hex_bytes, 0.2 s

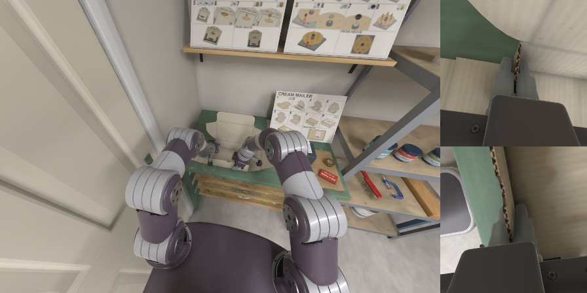R 84 705 468, -28 96 9, 23 -3 97, 7. L -34 691 625, 18 62 76, 97 0 -23, 7. Base. Camera 733, 0 75 66, 100 0 0

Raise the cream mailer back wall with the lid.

80080180080C8017F8FFF8037FE80080186080CEE0800800800
